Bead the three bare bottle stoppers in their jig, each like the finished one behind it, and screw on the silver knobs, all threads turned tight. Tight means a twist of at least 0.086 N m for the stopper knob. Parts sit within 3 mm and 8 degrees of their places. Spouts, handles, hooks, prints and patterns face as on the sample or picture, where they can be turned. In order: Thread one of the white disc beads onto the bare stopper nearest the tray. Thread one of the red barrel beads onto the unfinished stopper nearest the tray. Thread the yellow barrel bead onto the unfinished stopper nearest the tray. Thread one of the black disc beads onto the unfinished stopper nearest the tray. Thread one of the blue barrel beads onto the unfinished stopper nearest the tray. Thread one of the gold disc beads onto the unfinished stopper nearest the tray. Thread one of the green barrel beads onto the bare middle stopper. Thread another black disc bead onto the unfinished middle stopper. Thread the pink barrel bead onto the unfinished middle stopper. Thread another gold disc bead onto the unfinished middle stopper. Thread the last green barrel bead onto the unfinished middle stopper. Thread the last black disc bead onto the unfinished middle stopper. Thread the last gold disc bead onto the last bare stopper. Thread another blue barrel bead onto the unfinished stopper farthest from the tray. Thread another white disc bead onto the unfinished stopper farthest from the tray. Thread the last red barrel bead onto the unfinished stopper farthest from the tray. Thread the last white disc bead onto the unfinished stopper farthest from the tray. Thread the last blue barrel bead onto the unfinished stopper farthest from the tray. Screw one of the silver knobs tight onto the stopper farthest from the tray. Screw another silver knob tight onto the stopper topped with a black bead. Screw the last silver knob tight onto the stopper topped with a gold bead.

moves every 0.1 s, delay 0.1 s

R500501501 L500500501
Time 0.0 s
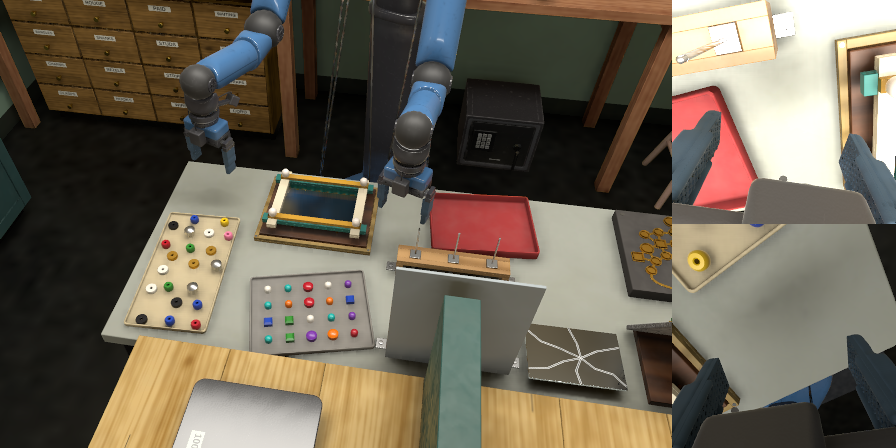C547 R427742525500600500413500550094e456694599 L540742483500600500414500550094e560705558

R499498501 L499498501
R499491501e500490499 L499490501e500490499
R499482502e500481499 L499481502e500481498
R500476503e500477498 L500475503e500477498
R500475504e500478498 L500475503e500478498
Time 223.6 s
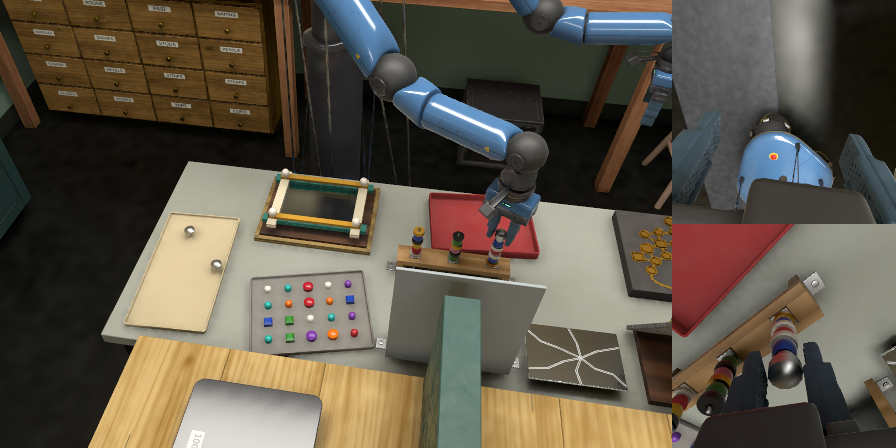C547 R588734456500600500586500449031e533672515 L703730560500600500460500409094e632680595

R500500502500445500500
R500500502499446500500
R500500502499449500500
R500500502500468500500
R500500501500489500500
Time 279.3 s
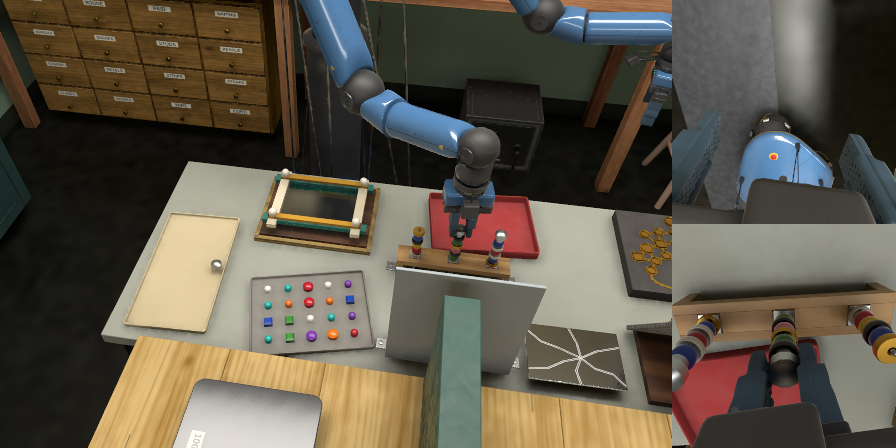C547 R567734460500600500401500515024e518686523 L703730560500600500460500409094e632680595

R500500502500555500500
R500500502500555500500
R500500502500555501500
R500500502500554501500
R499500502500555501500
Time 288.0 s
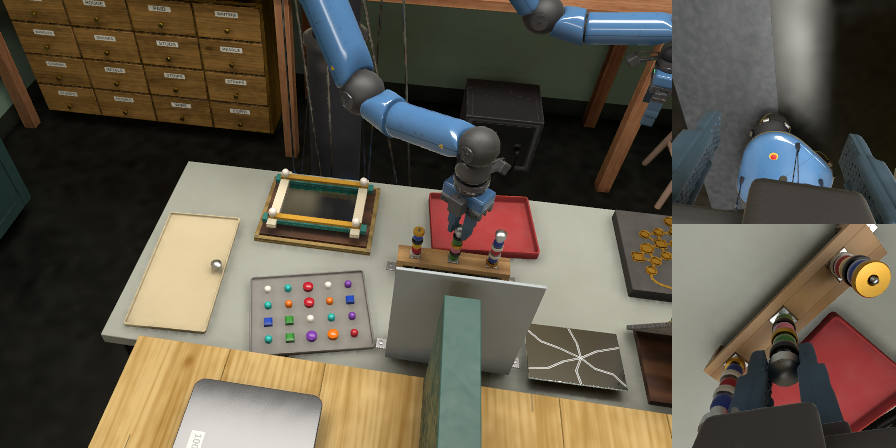C547 R567733460500600500436500577024e517686523 L703730560500600500460500409094e632680595

R500500502500555500500
R500500502500555500500
R500500502500555500500
R500500502500555500500
R501500502500542500500
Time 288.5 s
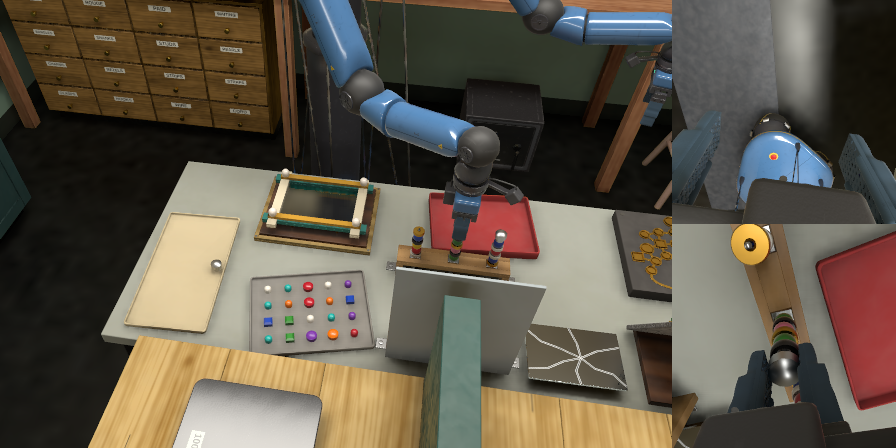C547 R567733460501600500534500594024e517686524 L703730560500600500460500409094e632680595

R501500502500520501500
hold
R500500502500501500500
hold
hold
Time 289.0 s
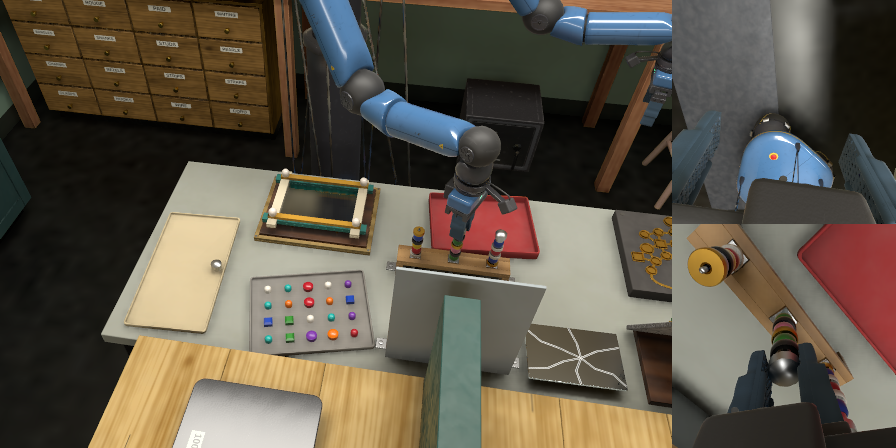C547 R567733460500600500560500580024e518686524 L703730560500600500460500409094e632680595

hold
R500500502500499500510
R500500502500499500507
hold
hold
hold
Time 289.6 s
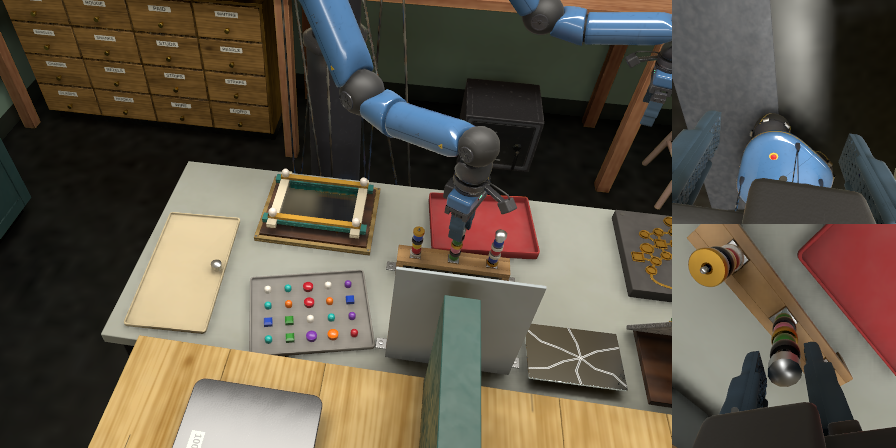C547 R567733460500600500559500581034e517686524 L703730560500600500460500409094e632680595

hold
R501500501500497500500
R501500501500477500500
R500500502500456500500
R500500502500447500500
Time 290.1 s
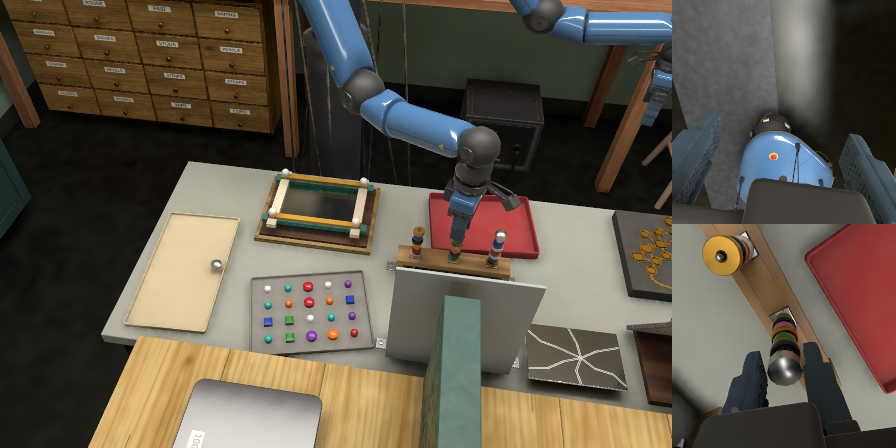C547 R567733460500600500538500593031e518686523 L703730560500600500460500409094e632680595

R500500502500446500500
R500500502499445500500
R500500502499445500500
R501500502500445500500
R501500501500445501500
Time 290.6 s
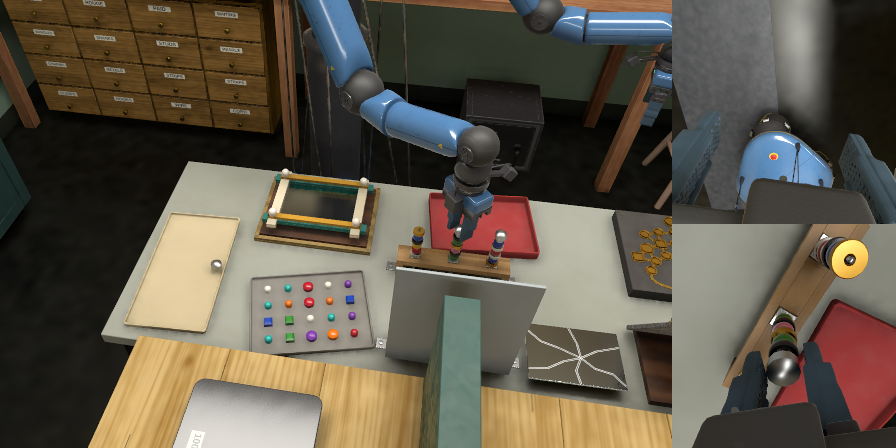C547 R567733460500600500440501580031e517686524 L703730560500600500460500409094e632680595

R500500501500445501500
R500500502500445500500
R500500502500446500500
R500500502500446500500
R501500502500445500500
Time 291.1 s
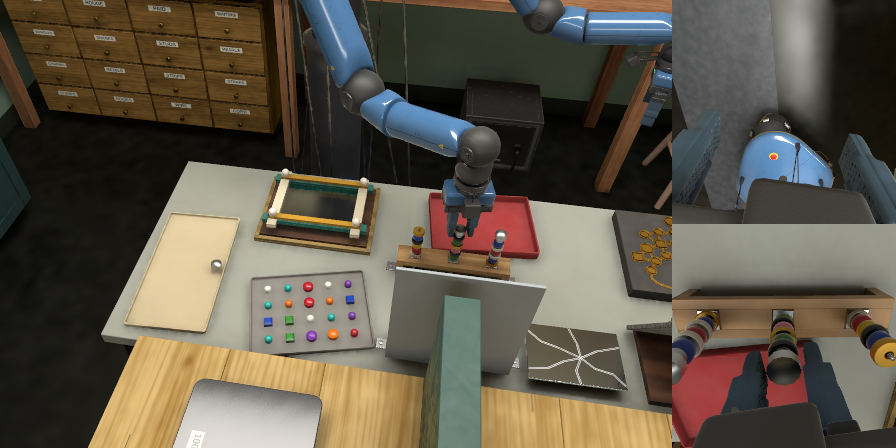C547 R567733460500600500401500489031e518686523 L703730560500600500460500409094e632680595

R501500501500445500500
R500500501500445500500
R500500502500445500500
R500501502500445500500
R500501502499445500500
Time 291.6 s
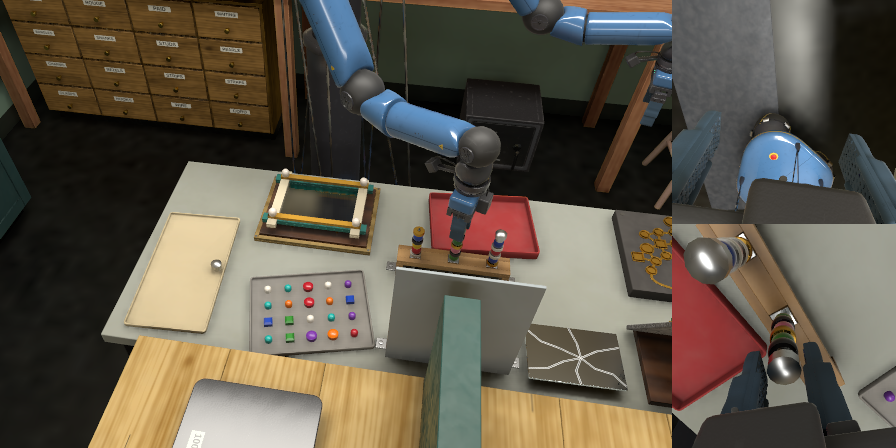C547 R567733460500600500459500409031e518686523 L703730560500600500460500409094e632680595

R500500502499445500500
R501500502500445500500
R501500502500445500500
R500500501500445500500
R500500502500445500500
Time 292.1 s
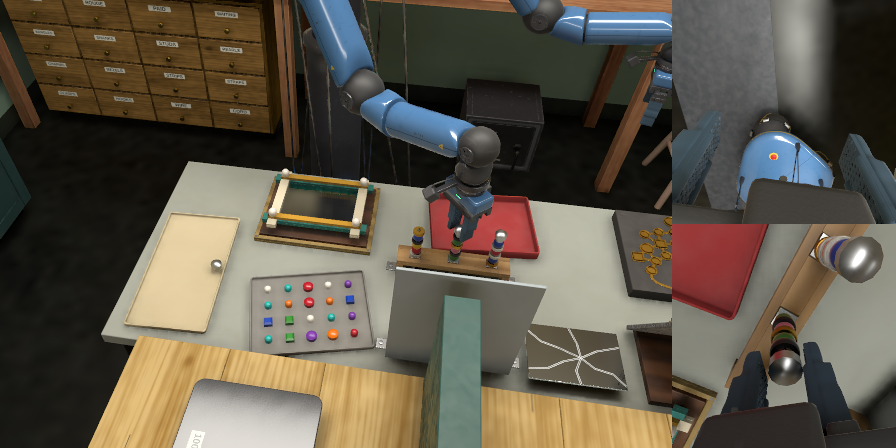C547 R567733460500600500559500419031e518686523 L703730560500600500460500409094e632680595

R500500502499445500500
R501500502499445500500
R501500502500445500500
R500500502500445500500
R500500501500449500500
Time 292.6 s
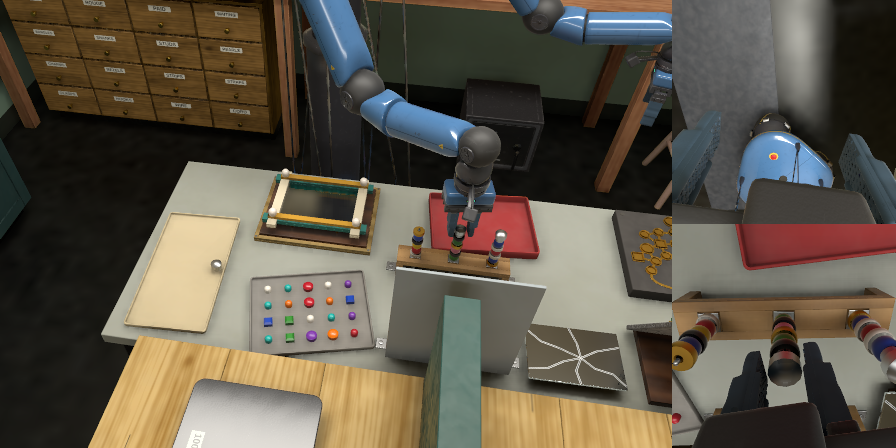C547 R567733460500600500600500510031e518686523 L703730560500600500460500409094e632680595

R500500501500469500500
R500500501499489500500
hold
R501500502500500500483
hold
R500500502
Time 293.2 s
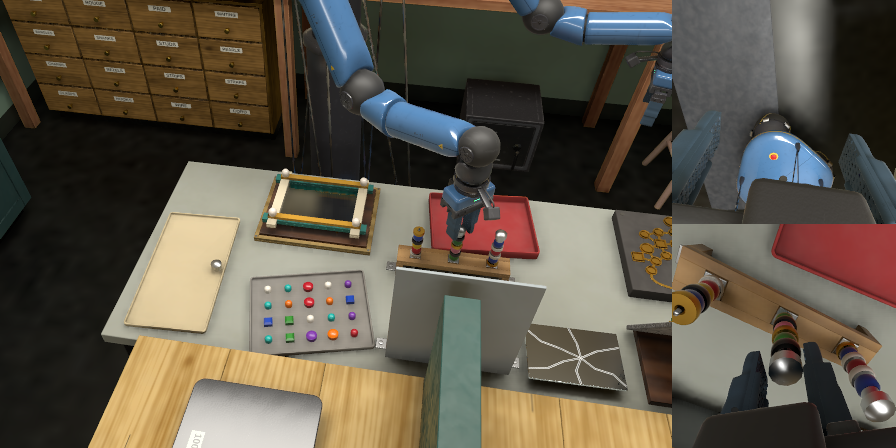C547 R567733460500600500588500547031e518686523 L703730560500600500460500409094e632680595

hold
hold
hold
R500501502500504500500
R500501502500522500500
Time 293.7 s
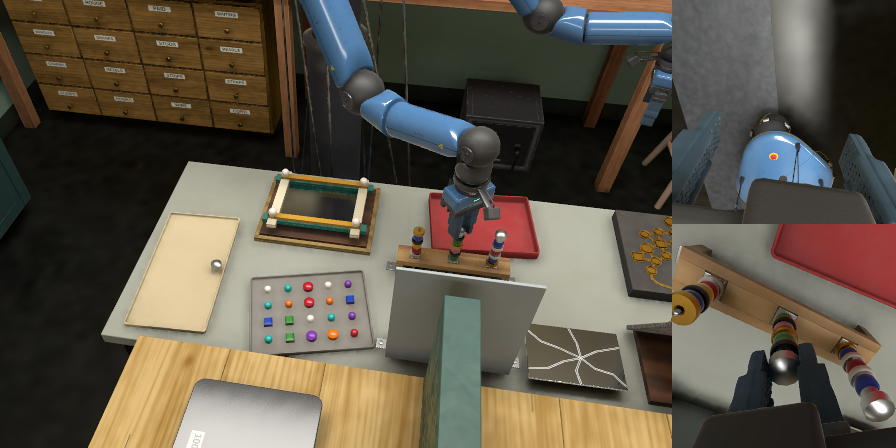C547 R567733460500600500589500546024e517686523 L703730560500600500460500409094e632680595

R500501502500542500500
R500501502500551501500
R500500502500552501500
R500500502500552500500
R500500502500552500500
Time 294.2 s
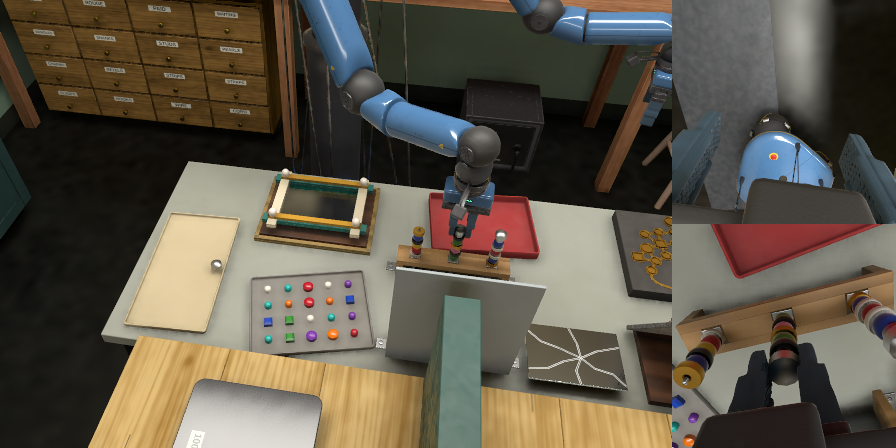C547 R567733460500600500594500467024e518686523 L703730560500600500460500409094e632680595

R500500502500552500500
R500500502500552500500
R500500502500552500500
R500500502501553501500
R500500502501553501500
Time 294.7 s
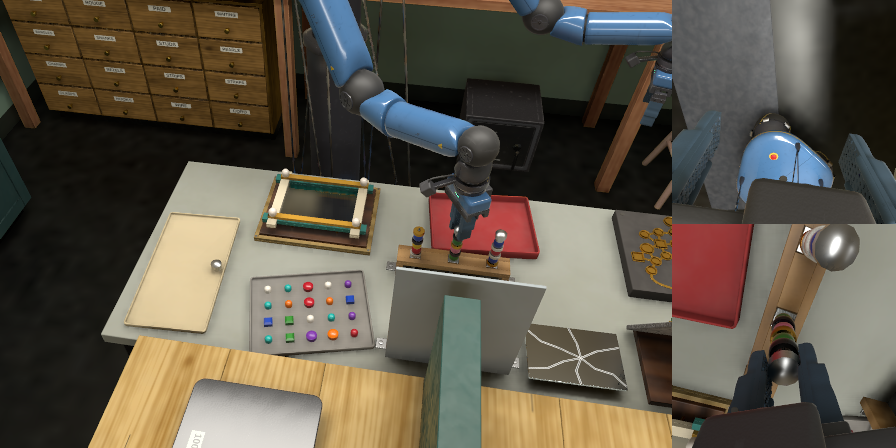C547 R567733460501600499524499403024e517686524 L703730560500600500460500409094e632680595

R500500502500552500500
R500500502500552500500
R500500502500553500500
R500500502500552500500
R500500502500552500500
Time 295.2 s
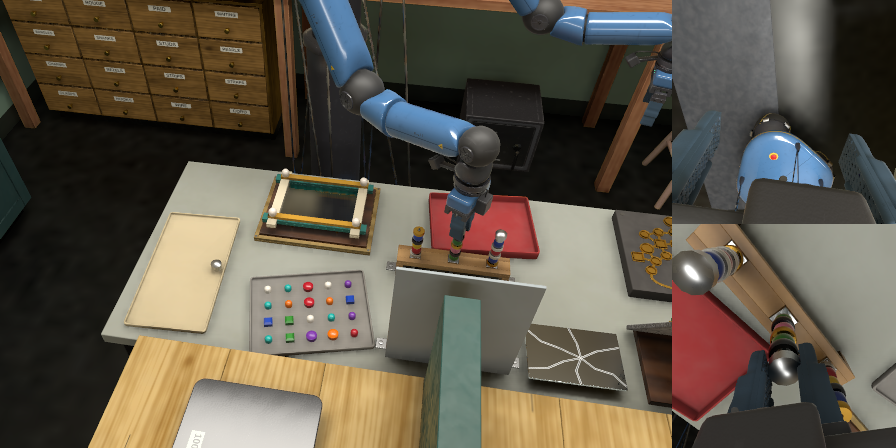C547 R567733460500600500432500427024e517686524 L703730560500600500460500409094e632680595

R500500502500553500500
R500500502500553500500
R500500502501552500500
R500500502501552500500
R500500502500553500500
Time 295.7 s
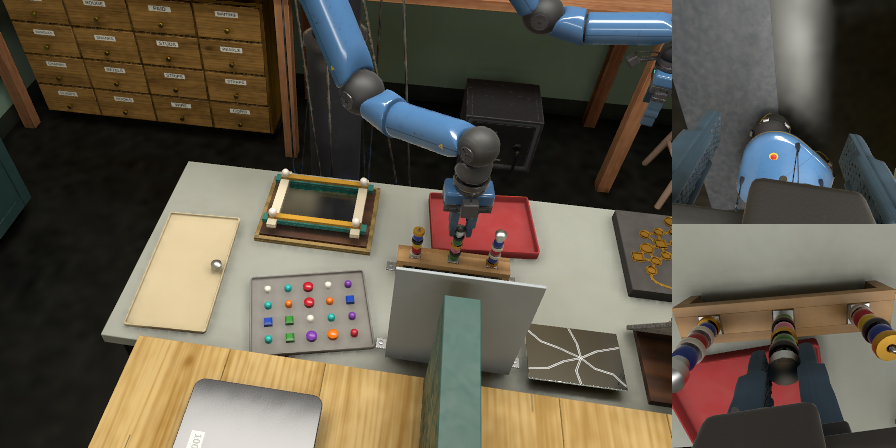C547 R567733460500600500401500517024e517686523 L703730560500600500460500409094e632680595

R500500502500549501500
R500500502500531501500
R500500502500512500500
hold
R500500501
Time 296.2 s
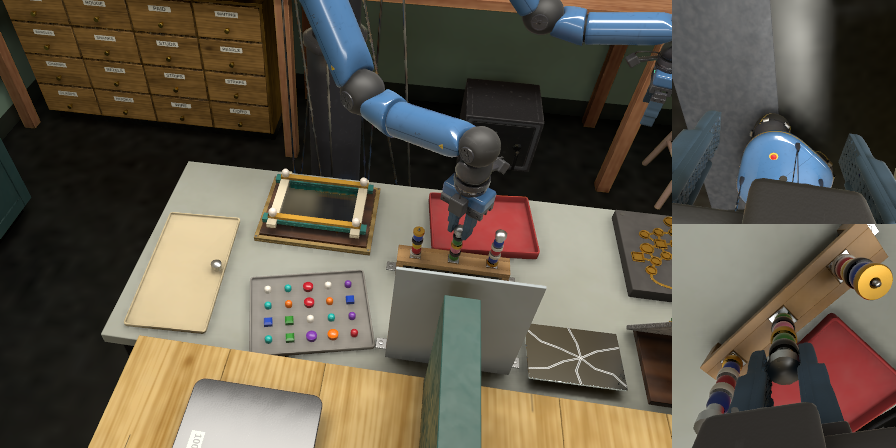C547 R567733460500600500426500567024e518686523 L703730560500600500460500409094e632680595

R500500501500501500512
hold
hold
hold
R501499502
R501494502
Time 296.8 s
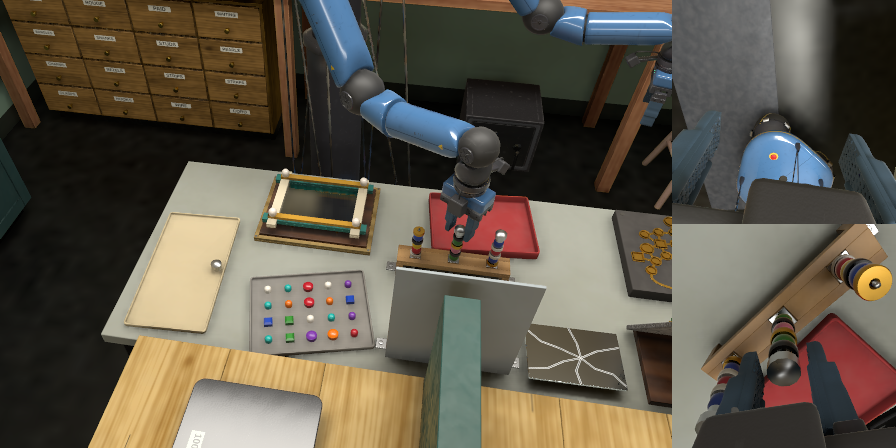C547 R567733460500600500426500568036e518686523 L703730560500600500460500409094e632680595

R500487502
R495483502499499500500
R487483502499497500500
R472487503499492500500
R460491503498487499500
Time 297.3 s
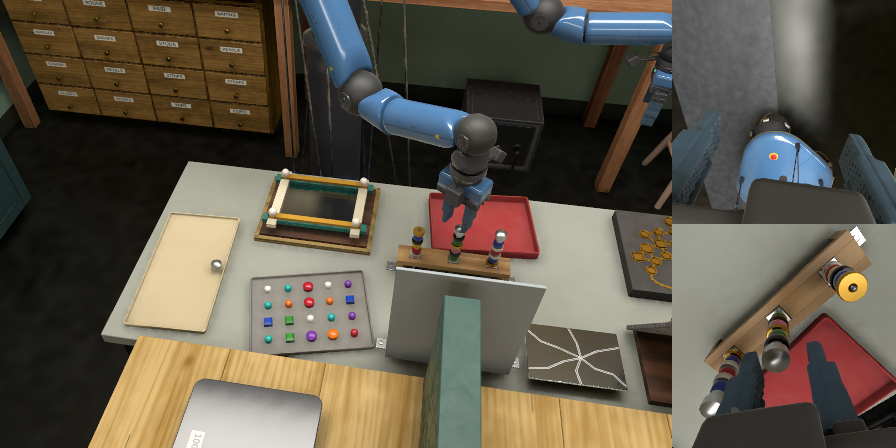C547 R563726460501600499424501565036e516687523 L703730560500600500460500409094e632680595

R461495502497487498500
R469498502496489498500
R474500502496491499500
R473500503496491500500
R463501502496487500500
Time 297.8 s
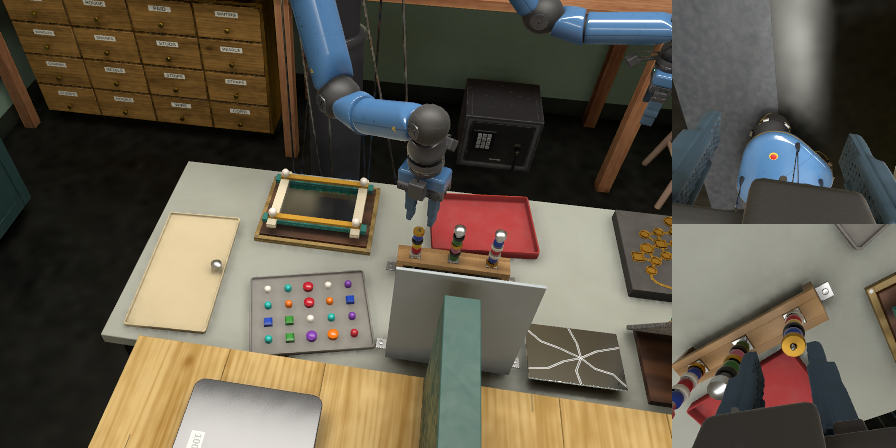C547 R544724460505600493412507547036e505694530 L703730560500600500460500409094e632680595

R453503502496484501500
R448504503496483502500
R447504503497482503500
R447505503498482504500
R448507503499482505500
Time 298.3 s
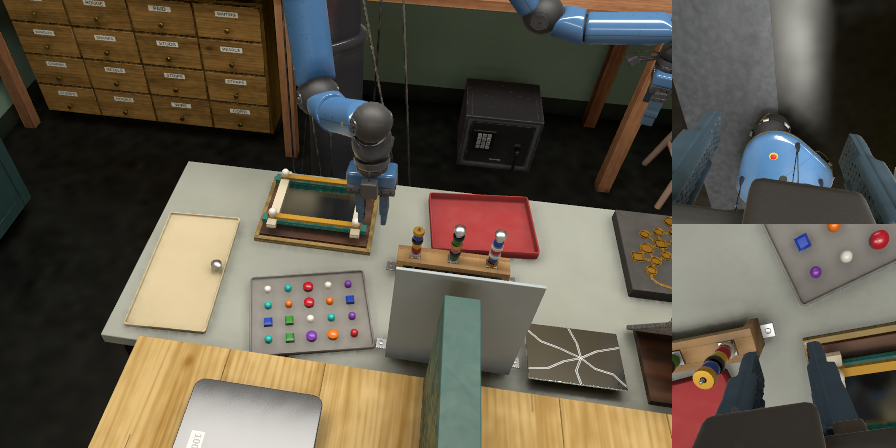C547 R517725461505599488402507517036e493699539 L703730560500600500460500409094e632680595

R449508502500482505500
R449509502501482505500
R448510502503483504500
R448511503504483504500
R449512502504482503500
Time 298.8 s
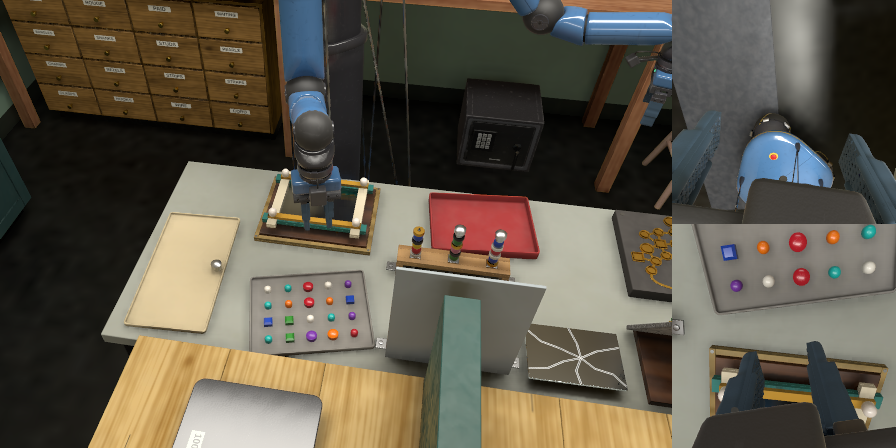C547 R489730462501600492401500484036e485701544 L703730560500600500460500409094e632680595

R449514502505482502500
R449515502504482502500
R450516502503482501500
R451519502502482501500
R452521502501482501500
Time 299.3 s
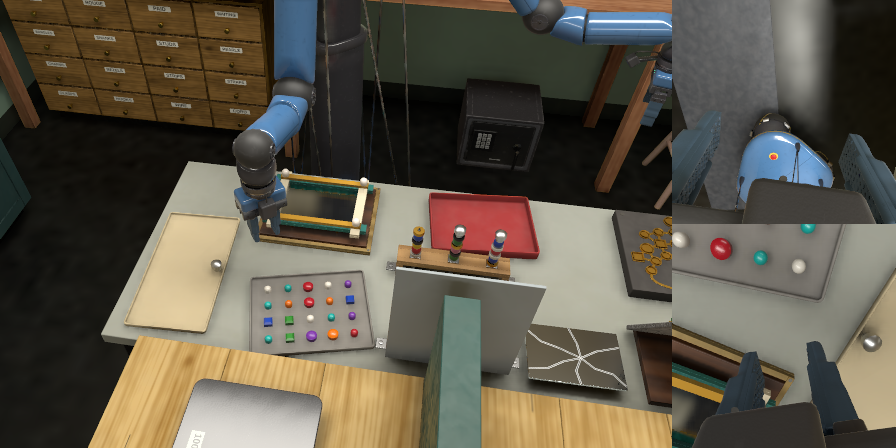C547 R461738462501600499413501451036e479700541 L703730560500600500460500409094e632680595

R453524503500482501500
R455527502500482501500
R462530502500483501500
R470531502499485501500
R481525501499490501500
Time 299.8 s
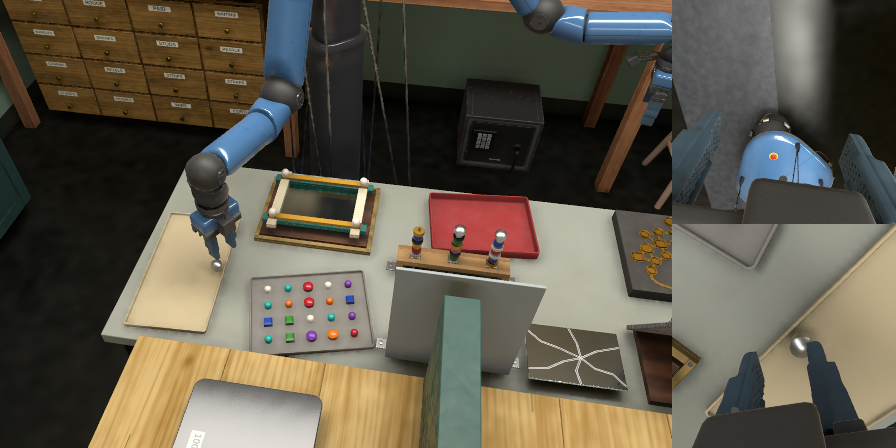C547 R437753463501600501433501426036e472699539 L703730560500600500460500409094e632680595

R491516501499495501500
R497508501500498500500
R500503502500499500500
R501500501
hold
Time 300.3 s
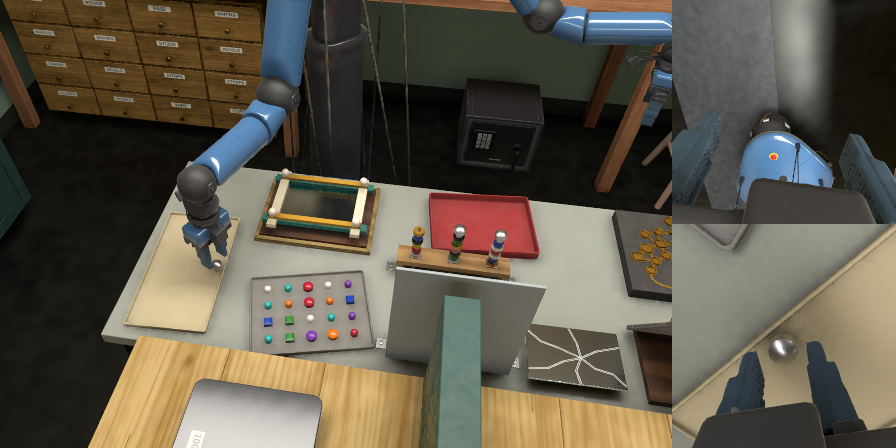C547 R433759463500600500439500421036e470698537 L703730560500600500460500409094e632680595

hold
hold
hold
R501500501
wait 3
R501503502
R501508503
R500512503
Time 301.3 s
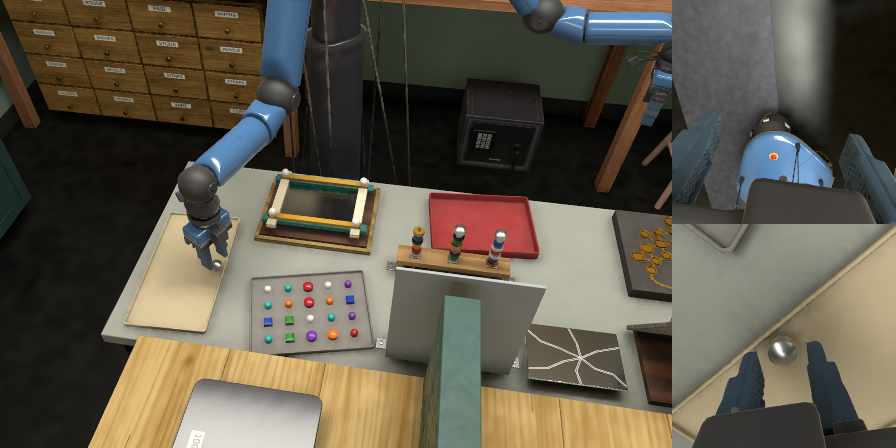C547 R433760463500600500439500421036e470698537 L703730560500600500460500409094e632680595

R500513502
R501510502
R501507502
R501504502
hold
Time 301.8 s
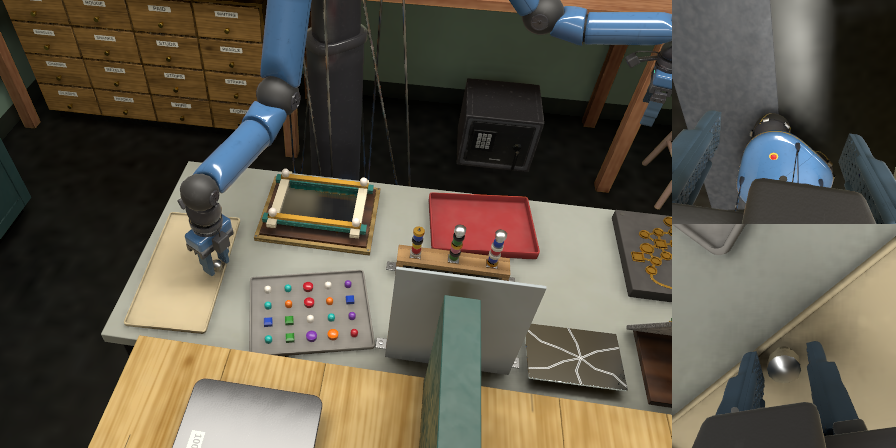C547 R433766463500600500439500421036e470698537 L703730560500600500460500409094e632680595

hold
R500500501500500500481
hold
hold
hold
R501499502
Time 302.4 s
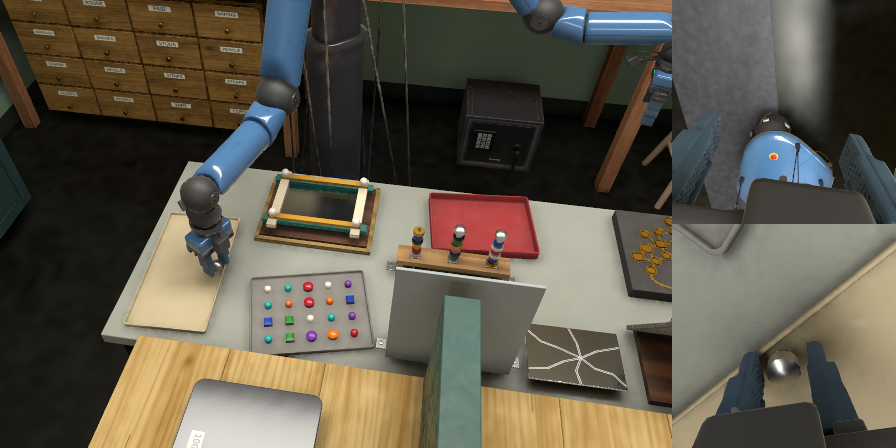C547 R433766463500600500439500421031e470698537 L703730560500600500460500409094e632680595

hold
R501498502
R501493502
R502486502500499500490
R509475502500493500500
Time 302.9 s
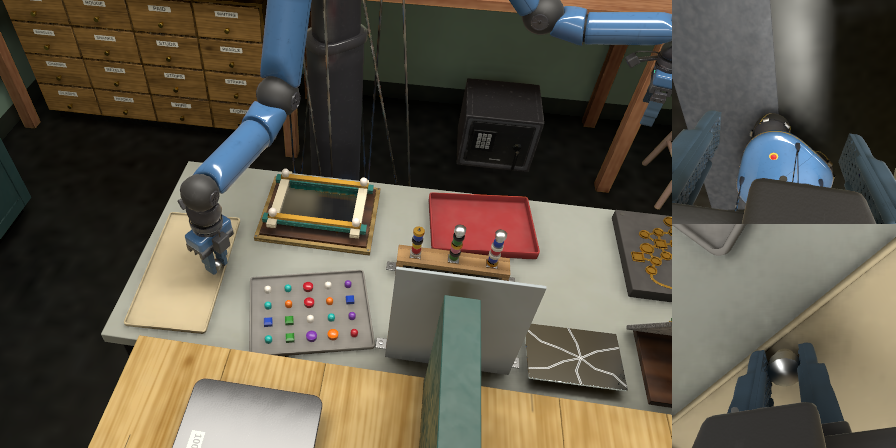C547 R433765463500600500439500421024e470698537 L703730560500600500460500409094e632680595

R517467502500487500500
R526467503500484500500
R533470502500483500500
R539475502500482500500
R541479502500482500500
